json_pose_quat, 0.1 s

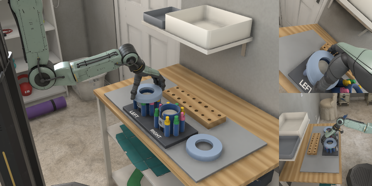R 482 123 127, -3 1 -100, 83 56 -2, 115, tips 24 -22 144, 28 135 142, 4 135 148, -17 130 144. Base. Camera 259 -1115 857, 13 85 -51, 98 -17 -4
{"arm": {"position": [0.482, 0.123, 0.127], "rotation": [0.015, -0.471, -0.882, 0.002], "gripper": 0.115, "thumb": [0.024, -0.022, 0.144], "index": [0.028, 0.135, 0.142], "middle": [0.004, 0.135, 0.148], "ring": [-0.017, 0.130, 0.144]}, "base": [0.000, 0.000, 0.000]}

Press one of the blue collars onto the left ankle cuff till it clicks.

{"arm": {"position": [0.482, 0.125, 0.126], "rotation": [0.014, -0.473, -0.881, 0.001], "thumb": [0.025, -0.021, 0.143], "index": [0.028, 0.135, 0.141], "middle": [0.004, 0.134, 0.147], "ring": [-0.017, 0.131, 0.143]}}
